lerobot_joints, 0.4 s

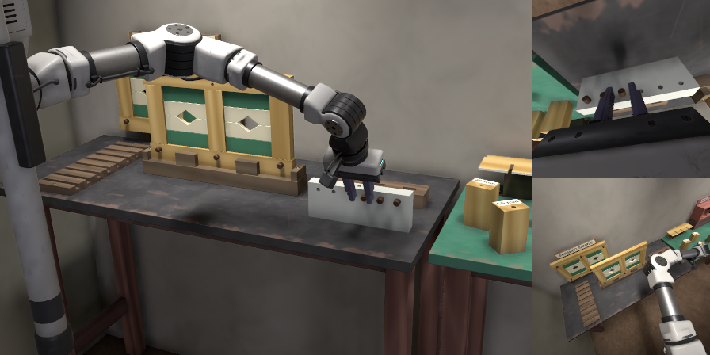R joints 16 93 108 81 111 77 77, 680 -477 79, 45 0 -89, 0 100 0, 26. Torso joints 672. Base. Camera -528 -890 630, 82 43 -37, 45 -89 -4
{"j1.pos": 15.7, "j2.pos": 93.1, "j3.pos": 107.9, "j4.pos": 81.2, "j5.pos": 111.5, "j6.pos": 77.2, "j7.pos": 77.2, "grip.pos": 24, "t1.pos": 672.0, "forward.pos": 0.0, "left.pos": 0.0, "turn_left.pos": 0.0}

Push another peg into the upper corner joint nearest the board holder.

{"j1.pos": 16.2, "j2.pos": 92.4, "j3.pos": 108.3, "j4.pos": 79.5, "j5.pos": 111.8, "j6.pos": 76.6, "j7.pos": 78.1, "grip.pos": 0, "t1.pos": 672.0, "forward.pos": 0.2, "left.pos": 0.0, "turn_left.pos": 0.0}
